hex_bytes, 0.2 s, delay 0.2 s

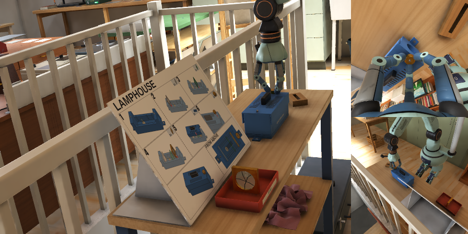R 255 428 1395, 0 100 -1, 97 0 -24, 21, tips 0 -17 146, 16 10 146, -17 9 146. Base. Camera 521, -4 33 94, 99 13 0

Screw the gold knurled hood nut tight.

8007FF7FF8067EE2BAD01800800800800800800800800800800800800
